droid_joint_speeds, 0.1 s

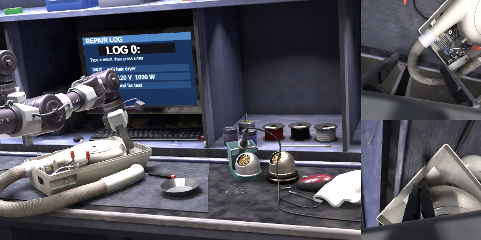R joints 75 8 -11 25 4 -92 57, 749 -327 979, 12 -22 -97, -91 -42 -1, 5. L joints 133 -14 -134 83 -37 47 -167, 508 -79 1078, 0 0 -100, 0 -100 0, 104. Torso joints 740. Camera -829 -1184 1507, 89 38 -24, 37 -92 -10

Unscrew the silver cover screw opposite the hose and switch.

[-0.03, 0.10, 0.44, 0.08, -0.78, 0.00, -0.92, 1.00, 0.01, 0.01, 0.01, 0.02, 0.00, -0.01, 0.01, 0.00, 0.000]
